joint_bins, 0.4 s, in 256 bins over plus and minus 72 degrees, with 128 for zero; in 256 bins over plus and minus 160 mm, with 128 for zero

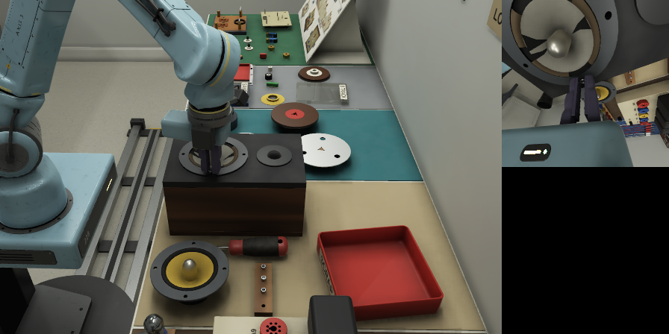R joints -23 22 -53 106 0 72 46, 479 -136 145, 0 -1 -100, 97 -24 0, 7. Torso joints 381. Base. Camera 570 -805 641, -3 80 -60, 100 4 -1

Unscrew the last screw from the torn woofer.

144 122 152 129 118 124 54 16 128 128 128 128
